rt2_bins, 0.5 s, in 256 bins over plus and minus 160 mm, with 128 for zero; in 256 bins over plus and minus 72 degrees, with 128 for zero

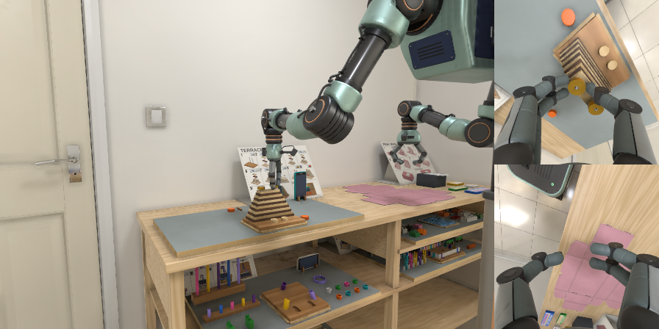R 422 -229 191, 0 0 -100, 87 50 0, 35, tips 0 -26 130, 12 26 131, -12 25 131. L 439 393 149, 1 0 -100, -83 55 -1, 24, tips 0 22 144, 12 -19 145, -12 -19 146. Base. Camera -496 835 326, 93 -34 -10, -34 -94 -2

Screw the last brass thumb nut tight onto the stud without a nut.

0 128 128 128 128 128 128 185 128 128 128 128 128 128 128 128 128 120 107 126 128 129 133 199 128 130 128 128 127 128 128 127 128 128 128 128
